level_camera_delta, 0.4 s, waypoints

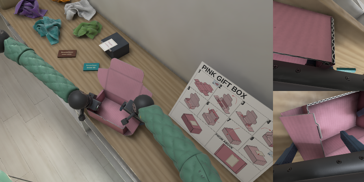R -26 958 523, -26 93 27, -80 -36 48, 110. L -213 1014 632, 26 86 45, -86 -1 51, 11. Base. Camera 1037, 0 82 58, 100 0 0

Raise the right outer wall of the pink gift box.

R471484512530513487499 L501508501502501499497 B500500500
